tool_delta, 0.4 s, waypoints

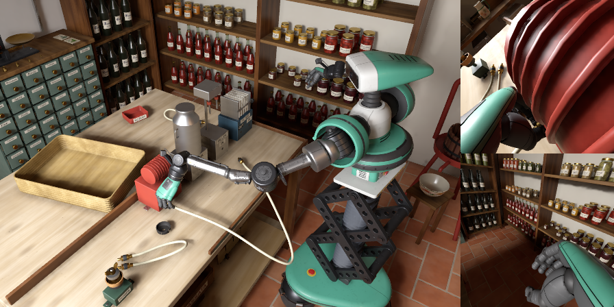R 408 964 1836, -52 84 15, 7 -13 99, 31, tips 15 24 124, 21 70 126, 4 70 125, -12 70 122, -27 73 109. L -259 1143 1142, 6 98 17, 69 -17 70, 11, tips 19 -33 125, 21 -62 127, 5 -57 126, -11 -49 121, -28 -51 109. Base. Camera 1192, 0 61 79, 100 0 0

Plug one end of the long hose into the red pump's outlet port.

R500500500500500500501t500499500i500500500m500500500l500501500 L505499500500500501489t504451471i498531485m500516492r500502499l500500500 B500500501
